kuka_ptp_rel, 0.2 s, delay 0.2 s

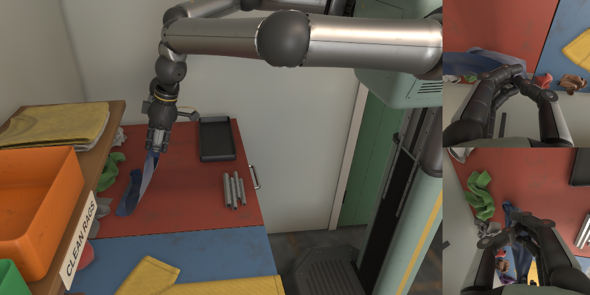R joints 97 20 -105 65 -70 -1 -43, 720 -159 1018, 28 -1 -96, -96 1 -28, 0, tips 0 2 140, 23 -1 143, 0 11 148, -23 -2 143. L joints 97 4 -105 57 -71 1 55, 711 25 1025, 28 -2 -96, 0 100 -2, 0, tips 0 4 143, 23 1 143, 0 -12 147, -23 0 143. Torso joints 809. Base. Camera 577 799 1511, -5 -84 -54, -100 8 -3

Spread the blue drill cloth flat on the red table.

R: PTP_REL {A1 0.80, A2 0.53, A3 0.02, A4 0.24, A5 1.13, A6 -1.00, A7 -1.15}
L: PTP_REL {A1 0.34, A2 -0.37, A3 0.04, A4 -0.40, A5 0.70, A6 -1.04, A7 0.41}
